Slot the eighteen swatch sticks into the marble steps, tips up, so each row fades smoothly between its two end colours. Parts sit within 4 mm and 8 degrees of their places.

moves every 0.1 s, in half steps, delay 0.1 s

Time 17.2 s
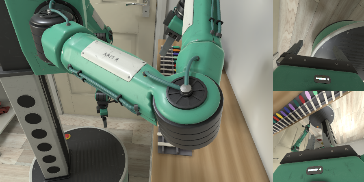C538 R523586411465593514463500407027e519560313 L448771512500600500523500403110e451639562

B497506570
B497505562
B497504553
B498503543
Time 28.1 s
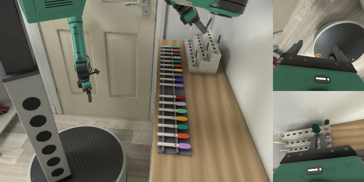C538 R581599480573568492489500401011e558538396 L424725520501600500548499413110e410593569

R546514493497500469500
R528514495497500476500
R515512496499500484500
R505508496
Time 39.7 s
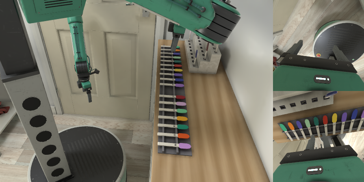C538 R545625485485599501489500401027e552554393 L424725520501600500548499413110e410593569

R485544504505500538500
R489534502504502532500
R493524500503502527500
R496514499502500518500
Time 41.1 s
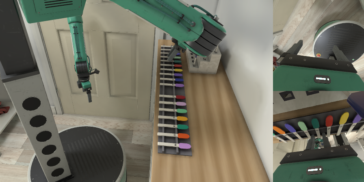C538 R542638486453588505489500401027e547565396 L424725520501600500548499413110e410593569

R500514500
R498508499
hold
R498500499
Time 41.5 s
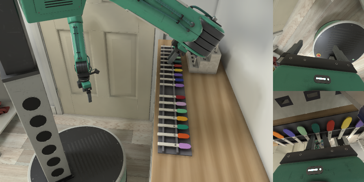C538 R542642486453588505489500401027e546566397 L424725520501600500548499413110e410593569

R500498500500500500481
hold
hold
hold
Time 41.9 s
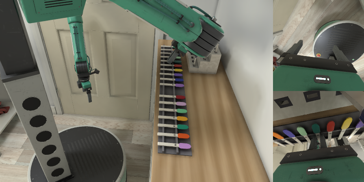C538 R542642486453588505489500401011e546566397 L424725520501600500548499413110e410593569

R498496499499500497500
R498484499499500487496
R501468498497500476500
R506450502497502466500
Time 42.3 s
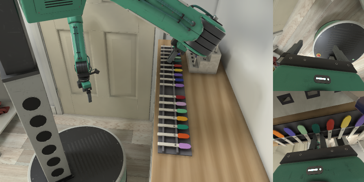C538 R542640486459591505489500401011e547565396 L424725520501600500548499413110e410593569

R510440502495500462500
R515432506496500461500
R521428508496500461500
R526428508495500462500e522450518
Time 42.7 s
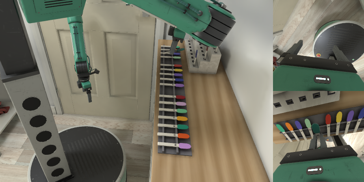C538 R545627487485599502489500401011e551557395 L424725520501600500548499413110e410593569

R529430511495500462500e520450524
R535432510496500461500e517454524
R539436507496500461500e514458522
R547444506496500461500
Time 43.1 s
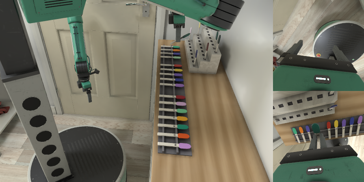C538 R552613490514599499489500401011e555547399 L424725520501600500548499413110e410593569

R555450504496500461500
R564462498496500461500
R570472497496500461500
R572482494496500461500
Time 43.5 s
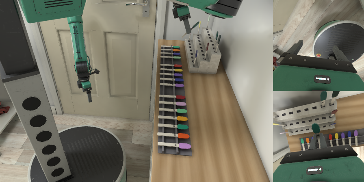C538 R563604490538593496489500401011e557540402 L424725520501600500548499413110e410593569

R573490492496500461500e504482512
R575496491496500461500
R573500490496500461500
R567504491496500461500
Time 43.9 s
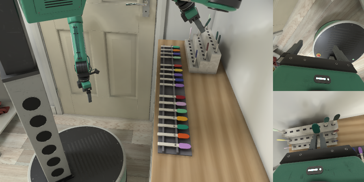C538 R581602489565576492489499401011e558537404 L424725520501600500548499413110e410593569

R558506489496500461500
R545510492496500463500e496508519
R532512496497500469500
R518510498497500476500
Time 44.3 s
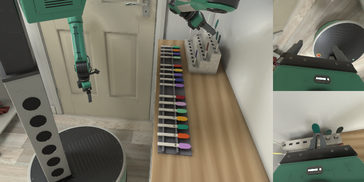C538 R593604488583555490489499401011e557538407 L424725520501600500548499413110e410593569

R508508496499500484500
R502506497
R499506497
R498502499500500500500
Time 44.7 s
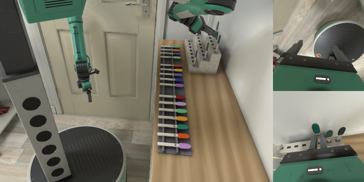C538 R595606487588547490489500401011e556541409 L424725520501600500548499413110e410593569

R498500499
hold
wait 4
R498500499
R498504499
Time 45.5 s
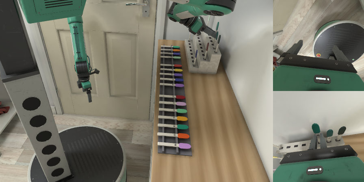C538 R595607487588547490489499401011e556541410 L424725520501600500548499413110e410593569

R498508499
R499512497
R498510496
R497508498
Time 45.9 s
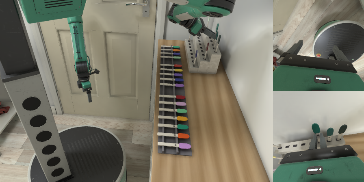C538 R595609488588547490489499401011e556542410 L424725520501600500548499413110e410593569

hold
hold
hold
R499506497
R499516497
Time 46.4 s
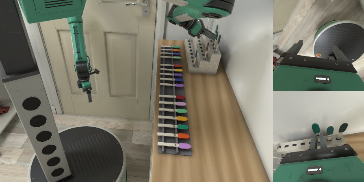C538 R595610487588547490489499401011e556543410 L424725520501600500548499413110e410593569

R498518499
R498514499e498504510
R498508499
hold
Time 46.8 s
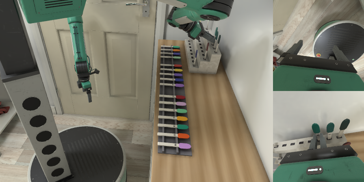C538 R595613487588547490489499401011e555545411 L424725520501600500548499413110e410593569

hold
R499498497500500500516
hold
hold
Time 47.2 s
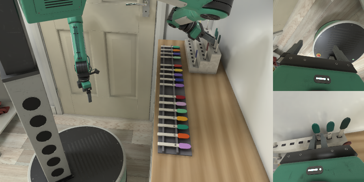C538 R595614487588547490489499401025e555544411 L424725520501600500548499413110e410593569

hold
R494496498
R477490501502500508500
R457482502504500519500
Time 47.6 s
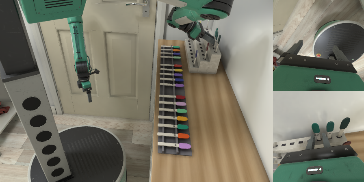C538 R594614487587548490489499401027e555544411 L424725520501600500548499413110e410593569

R431476505503500527500
R411478506502500528500e503490495
R395482507503500531500e501496503
R391488500503500531500e498504499
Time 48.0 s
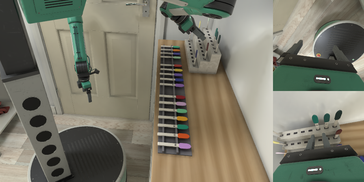C538 R579609489577563491489500401027e556543409 L424725520501600500548499413110e410593569

R396500471503500531500e499510473
R411508438503500531500e501512442
R430514412504502532500e502510413
R441518398504502532500e499504397
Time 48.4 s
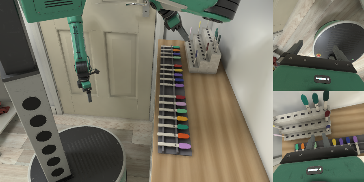C538 R558610482560579493489499401027e556544403 L424725520501600500548499413110e410593569

R452518394503500531500
R459520391503500531500
R463522389503500531500
R467520390503500531500e472482376
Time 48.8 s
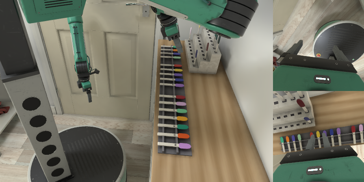C538 R549614460541591496489500401027e554544380 L424725520501600500548500413110e410593569

R470522389503500531500e465474378
R472522390503502531500e457470380
R472520390503502531500e449468384
R474520390503500531500e443464390
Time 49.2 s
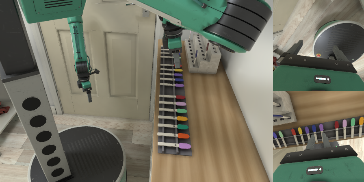C538 R542618437520598498489500401027e547540353 L424725520501600500548500413110e410593569

R476522391503500531500e439464399
R476522391503500531500e436462409
R476522391503500531500
R476522391504500529500
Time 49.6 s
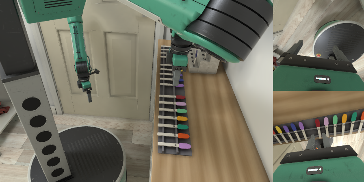C538 R537623414497600500489500401027e534532331 L424725520501600500548500413110e410593569

R473524391504500529500
R474526394503500531500
R477528404503500531500
R480526416503500531500
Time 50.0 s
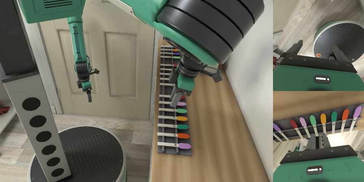C538 R532629391475597503489500401027e521524318 L424725520501600500548500413110e410593569

R484524433502500528500
R488522450501500523500
R492518470501498516500
R495514487500498510500
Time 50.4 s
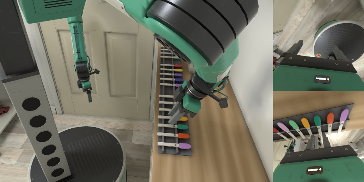C538 R529634378457590505488500401027e517523315 L424725520500600500548500413110e410593569

R495506497
R496500499499500502500
hold
hold
hold
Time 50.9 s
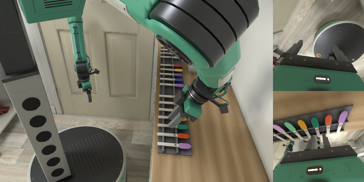C538 R529635377453588505489500401027e518524316 L424725520500600500548500413110e410593569

R499498502
hold
R499498504
hold
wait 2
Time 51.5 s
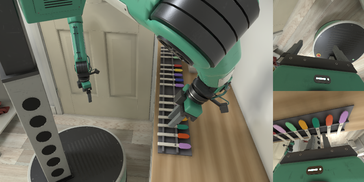C538 R529635377454588505489500401027e518524316 L424725520500600500548500413110e410593569

R497510501
R497522501
R496526502
R498520503
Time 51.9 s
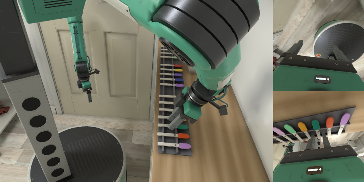C538 R529638377453588505489500401027e519525317 L424725520500600500548500413110e410593569

R499512502
R498506499
hold
R497500501
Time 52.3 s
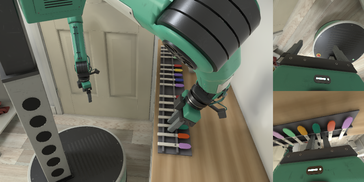C538 R529641377454588505489500401027e521527318 L425725520500600500548500413110e410593569

R497498501500500500481
R497498501
hold
hold
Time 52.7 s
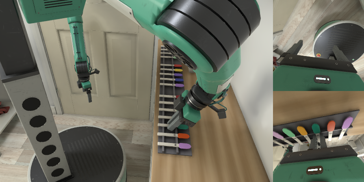C538 R529641377453588505489500401011e521527318 L424725520500600500548500413110e410593569

R498496503
R501482513500500490496
R503466527498500482500
R510454553497500476500
R514452578497500473500
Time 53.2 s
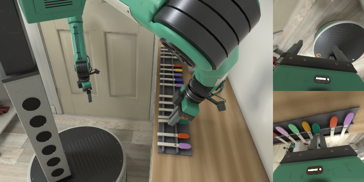C538 R530637381461592504489500401011e519525317 L424725520500600500548500413110e410593569

R520454594498500472500
R521458602498500472500e541516536
R520462604498500472500e552518548
R522464605496500471500
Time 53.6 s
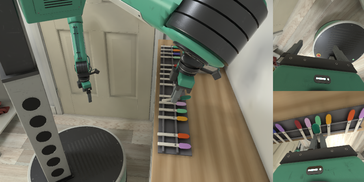C538 R534628401481598502489500401011e524527321 L424725520500600500548500413110e410593569

R519466606496500471500
R521468607498500472500
R521468607498500472500
R522470605498500472500
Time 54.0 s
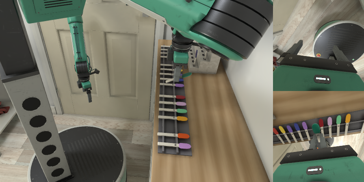C538 R540621423502600499489500401011e536533335 L424725520500600500548500413110e410593569

R522472608498500472500e560526607
R522472608496500471500e556524616
R524472606496500471500e548520621
R525472605499500470500e538516621
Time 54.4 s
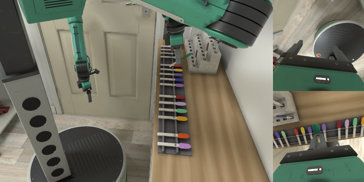C538 R544617443520598497489499401011e549539357 L424725520500600500548500413110e410593569

R526472603499500470500
R527472604496500471500
R532472605496500471500
R536472603498500472500e511496614
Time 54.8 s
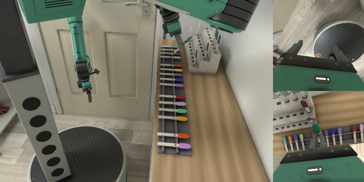C538 R551610468542590494489499401011e556542382 L424725520501600500548500413110e410593569

R541472599498500472500e504492610
R548472596498500472500e500488602
R558474589499498470500e495488591
R570476578497498469500e493484580
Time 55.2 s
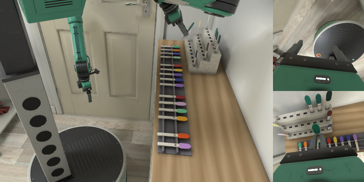C538 R561605490560580493488499401011e557541405 L424725520501600500548499413110e410593569

R588482549496500471500e494486554
R602488522498500472500e498488523
R600498499498498472500e501490506
R591504488498498472500
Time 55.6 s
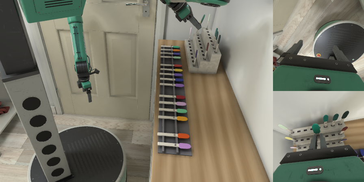C538 R580602499576565491488499401011e556538417 L424725520501600500548499413110e410593569

R572510487497500473500
R554516489497500476500
R532516493500500483500
R516512494500500490500
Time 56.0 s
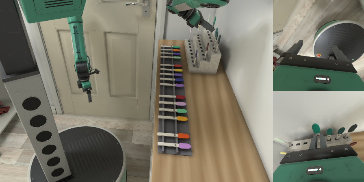C538 R594605498586550490488499401011e555539419 L424725520501600500548499413110e410593569

R506508495499500494500
R501506496
R498504496
hold
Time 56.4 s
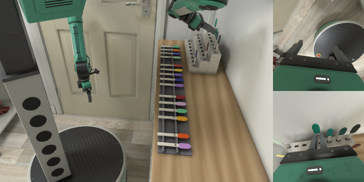C538 R596606497588547489489499401011e554540420 L424725520501600500548499413110e410593569

hold
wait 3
R499498494
hold
hold
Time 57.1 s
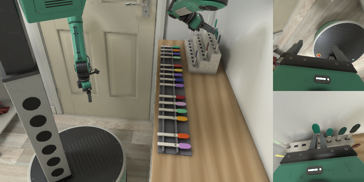C538 R596607497588547489488499401011e555541419 L424725520501600500548499413110e410593569

hold
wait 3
R498480496
R496468495e506478495
R495482494
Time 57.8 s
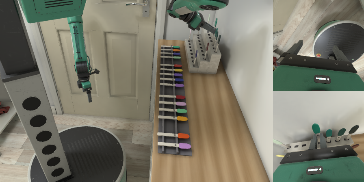C538 R596604497588547490489499401011e555540419 L424725520501600500548499413110e410593569

R495506497
R499514497
R503512499
R502508497
